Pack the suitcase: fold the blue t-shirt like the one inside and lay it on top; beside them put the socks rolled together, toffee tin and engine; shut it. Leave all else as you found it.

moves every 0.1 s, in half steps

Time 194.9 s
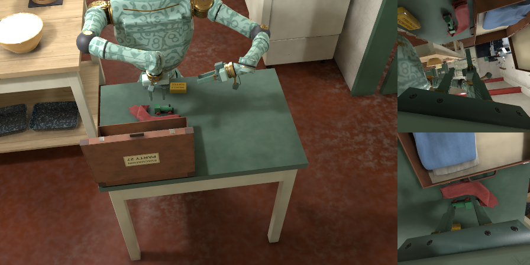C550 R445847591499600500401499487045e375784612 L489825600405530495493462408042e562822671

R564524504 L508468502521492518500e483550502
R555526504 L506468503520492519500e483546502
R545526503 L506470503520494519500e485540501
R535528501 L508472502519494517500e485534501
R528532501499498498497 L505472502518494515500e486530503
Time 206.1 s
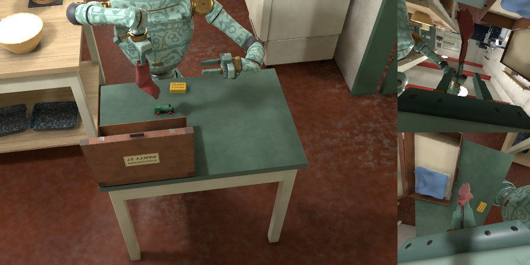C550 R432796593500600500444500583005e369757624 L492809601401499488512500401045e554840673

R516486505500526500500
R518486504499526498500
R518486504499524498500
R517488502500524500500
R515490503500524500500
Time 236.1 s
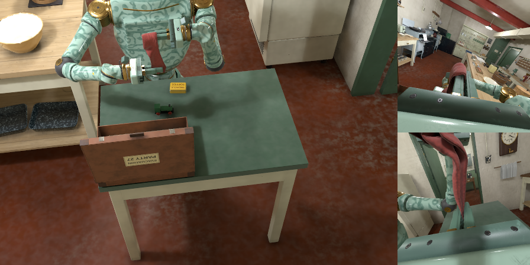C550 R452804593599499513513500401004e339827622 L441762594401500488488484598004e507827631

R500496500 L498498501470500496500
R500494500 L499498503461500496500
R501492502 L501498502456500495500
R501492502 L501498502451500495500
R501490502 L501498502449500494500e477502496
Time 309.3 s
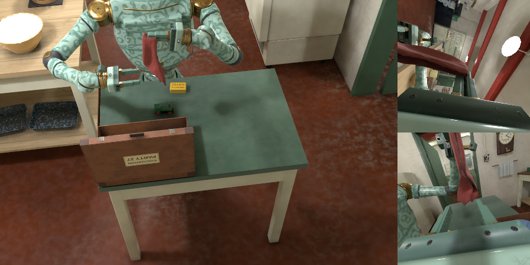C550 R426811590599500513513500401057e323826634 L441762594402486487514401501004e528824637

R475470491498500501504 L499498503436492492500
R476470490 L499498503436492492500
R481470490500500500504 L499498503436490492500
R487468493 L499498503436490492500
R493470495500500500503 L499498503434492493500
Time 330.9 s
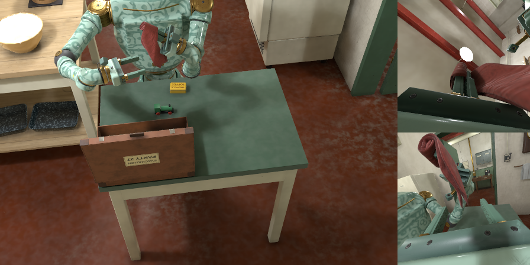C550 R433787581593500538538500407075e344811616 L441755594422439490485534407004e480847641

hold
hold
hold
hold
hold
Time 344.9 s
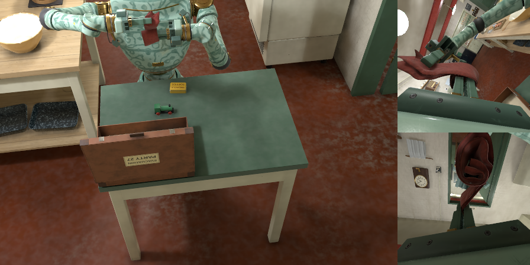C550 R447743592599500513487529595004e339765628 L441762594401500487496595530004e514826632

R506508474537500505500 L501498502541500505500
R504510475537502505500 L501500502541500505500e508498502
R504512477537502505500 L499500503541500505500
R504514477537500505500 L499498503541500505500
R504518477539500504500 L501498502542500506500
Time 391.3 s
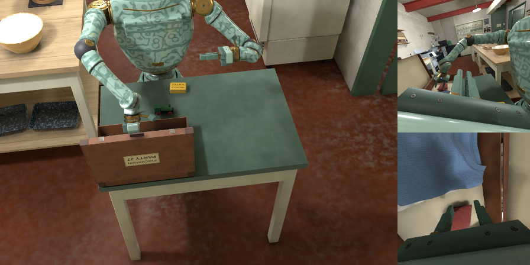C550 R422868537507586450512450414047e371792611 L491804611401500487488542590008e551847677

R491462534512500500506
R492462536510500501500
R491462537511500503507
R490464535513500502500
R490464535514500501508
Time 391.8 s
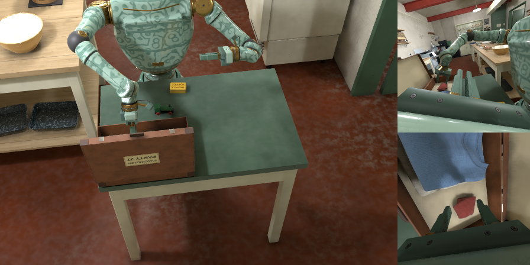C550 R420858547505591459513459410060e366782613 L491804611401500487488542590008e551847677

R489466534514500501500
R490468531515500503505
R488472527514502504500
R488474525513502502504
R491478521510500501500
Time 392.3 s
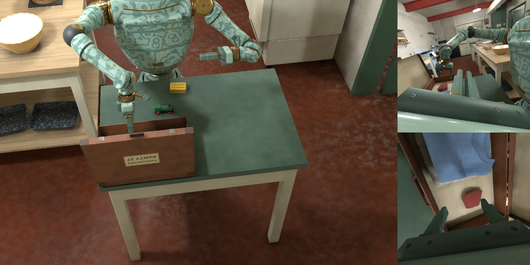C550 R417850554503596471513471405077e362776615 L491804611401500487488542590008e551847677

R494482517507500501500
R497490511504500500500
hold
hold
R498500501
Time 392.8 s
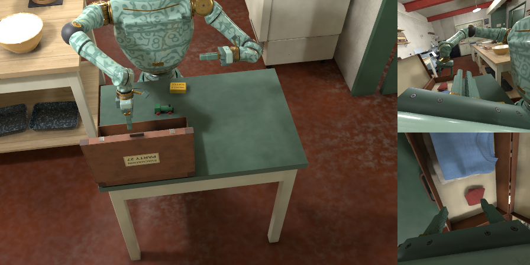C550 R416848557503597474513474404077e361775616 L491804611401500487488542590008e551847677

R499500503500500500503
R504498511502506499500
R512498521504514498500
R515498528504520498500
R517500532504520498504
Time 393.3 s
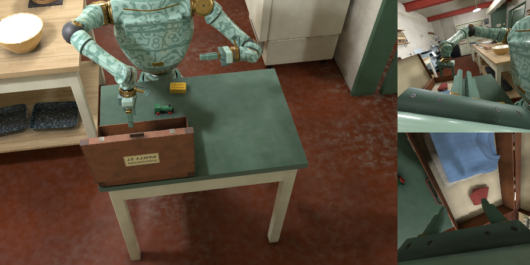C550 R419848561502597476502476403084e362774616 L491804611401500487488542590008e551847677

R518500538504522495500
R519500540504526495500
R520498541505528497500
R525498546507528496506
R527500549507528496500e514488504
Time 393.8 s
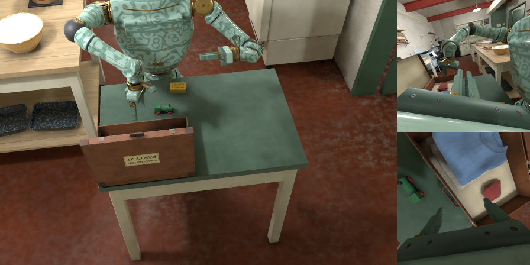C550 R425848572500598481477481404090e365772617 L491804611401500487488542590008e551847677

R526500552506530494503e515488503
R528500555508532493500e513492502
R531500556508532493503e514494501
R532500558509534495500
R530498559507534496504
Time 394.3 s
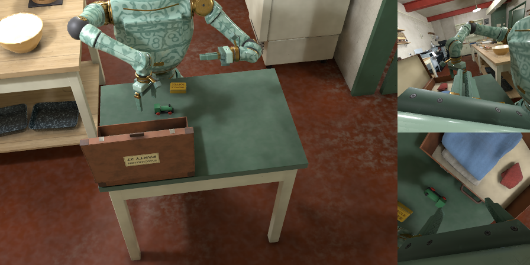C550 R433848587500599488449489415100e369769617 L491804611401500487488542590008e551847677

R531500561507534496500
R534500561506534494500
R536502565506536494500
R534506566505536497504
R535510568504536500500
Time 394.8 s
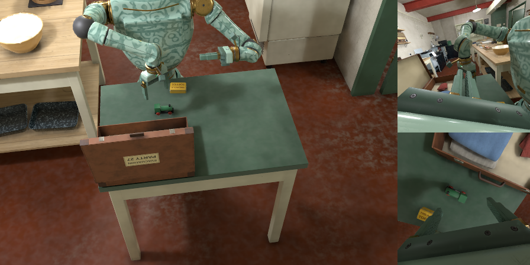C550 R442849604500600493423495436104e374768617 L491804611401500487488542590008e551847677

R538512568504536500500
R537516567504534498500
R534520566504532498503
R533522564505534497500
R535524563505532497500
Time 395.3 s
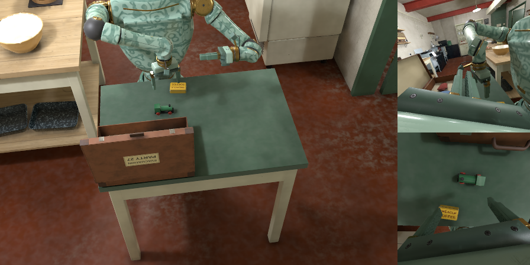C550 R452854622499600497407498463107e385770617 L491804611401500487488542590008e551847677

R533524560504530498500
R529524557504530498503
R526526552504528498500
R523528547502526499500
R520532541502522499500
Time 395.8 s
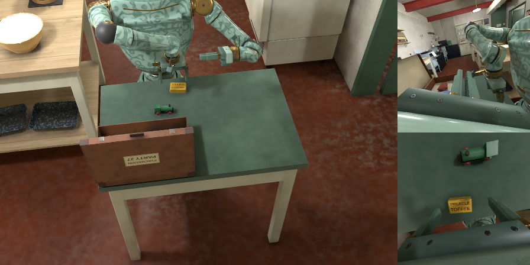C550 R459861636500600500401499488110e396776618 L491804611401500487488542590008e551847677

R518536538502516499500e535518506
R516540533500514500500e532520505
R513538527500512500500e530524504
R507524517
R501506506499502498500
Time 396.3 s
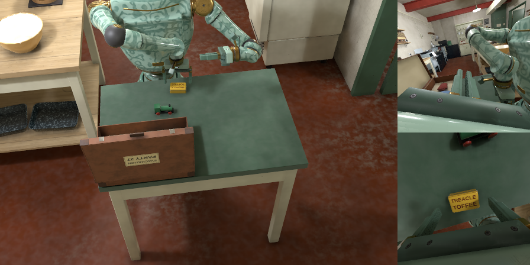C550 R463870642499600500400499498110e404781619 L491804611401500487488542590008e551847677

hold
hold
R499504503
R500510504
R500516509
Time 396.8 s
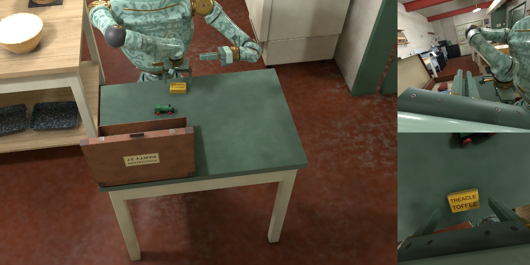C550 R462871643500600500400500498110e404782619 L491804611401500487488542590008e551847677

R500518509
R499520507
R498522505500502500500
R499524503
R499524503
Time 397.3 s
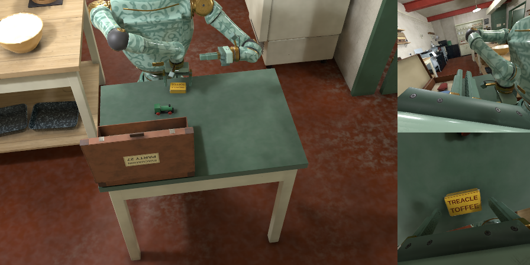C550 R462878644500600500400500499110e406786619 L491804611401500487488542590008e551847677

R498522501
R500520500
R500516500
R500512500
R500508500
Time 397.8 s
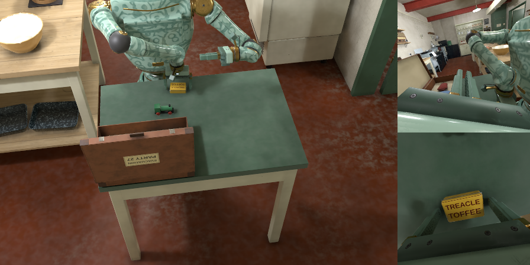C550 R462882644500600500400500499110e407789619 L491804611401500487488542590008e551847677

hold
hold
R499498503500500500496
hold
hold
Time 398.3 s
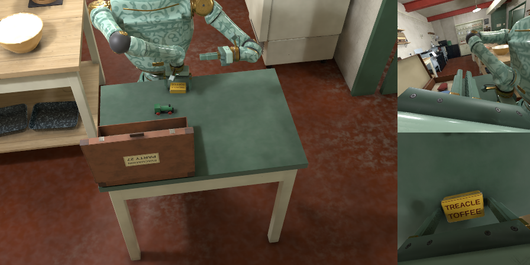C550 R462883645500600500400500499106e407789619 L491804611401500487488542590008e551847677

R500498500500500500496
hold
R500500500500500500496
R498500501
R498500501500500500496
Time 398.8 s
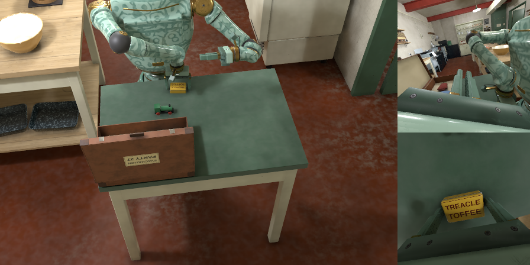C550 R462883644500600500400500499098e407789619 L491804611401500487488542590008e551847677

hold
R500498500500500500496
hold
R501498502500500500496
hold
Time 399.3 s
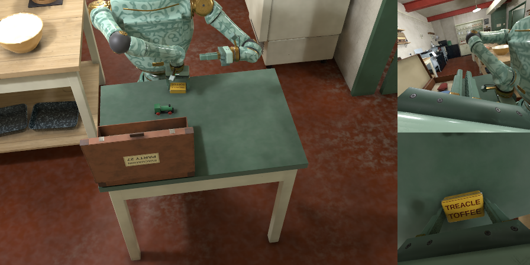C550 R463882644500600500400500499086e407789619 L491804611401500487488542590008e551847677

R498500501500500500496
hold
R498500501500500500496
hold
R501500502500500500496
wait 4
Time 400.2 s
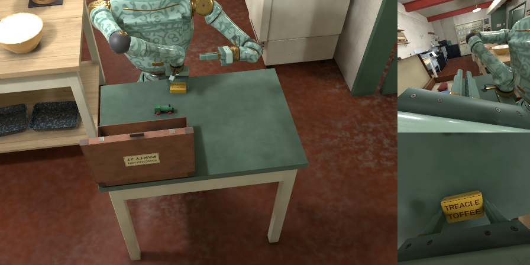C550 R462883645500600500400500499080e407789619 L491804611401500487488542590008e551847677

R500490500
R498478501
R498470501
R500466500
R501464502
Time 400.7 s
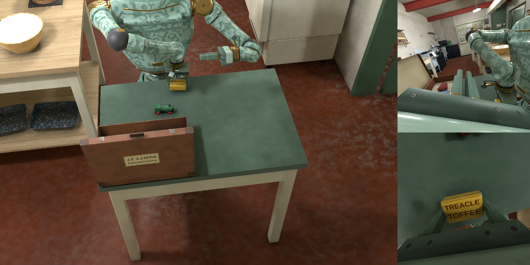C550 R462876644500600500400500499080e406786619 L491804611401500487488542590008e551847677

R498462501
R496460497
R491460491500498500500
R482458485
R474456478
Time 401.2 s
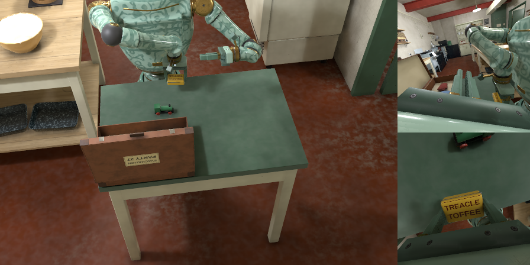C550 R460865642500600500400500498080e401779619 L491804611401500487488542590008e551847677

R468454470500498500500
R461456462
R458464457498498501500
R456470453498498501500
R459480454501498502500
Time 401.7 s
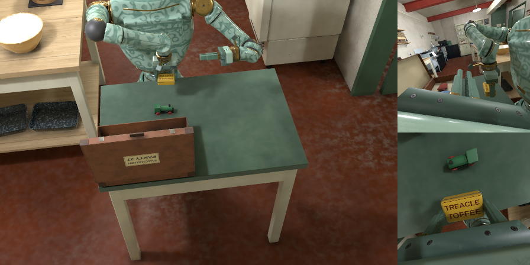C550 R449856631500600500400500496080e386772617 L491804611401500487488542590008e551847677

R462488455501496502500
R460492451
R456494449500498500500
R454494445500498500500
R455492443498496501500
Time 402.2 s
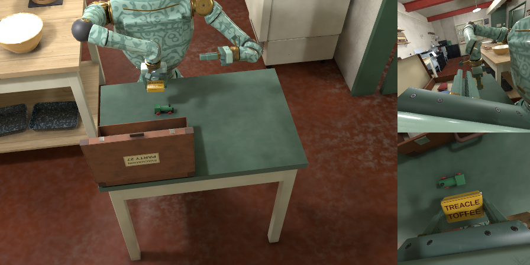C550 R438854617500600500400500493080e373771616 L491804611401500487488542590008e551847677

R456494440498496501500
R455494438
R454494436500498500500
R457494435500496500500
R460496435
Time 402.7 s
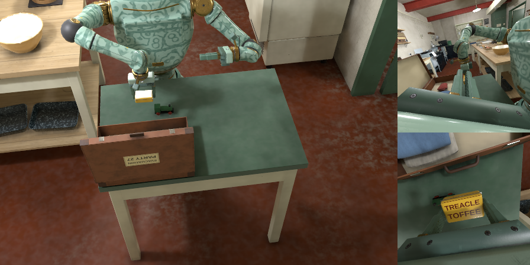C550 R426853599500600500401500490080e362772617 L491804611401500487488542590008e551847677

R460496435498498501500
R463496436498498501500
R465496437500496500500
R470496437
R473498438498498501500
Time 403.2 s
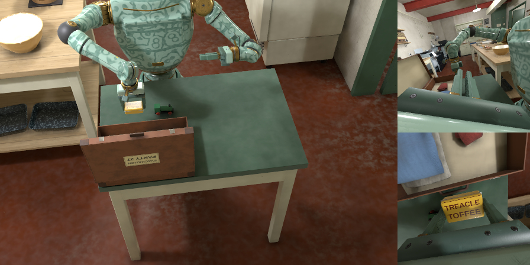C550 R416853582500600501401500488080e358774617 L491804611401500487488542590008e551847677

R476504436
R479508432
R482512430
R485516435499500498500
R489520451
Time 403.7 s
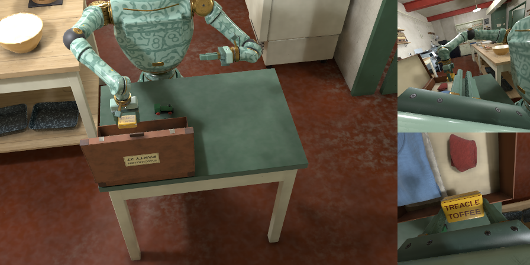C550 R411856564500600501401500487080e362781614 L491804611401500487488542590008e551847677

R492522468
R498526483
R499530494
R502534499
R501536502
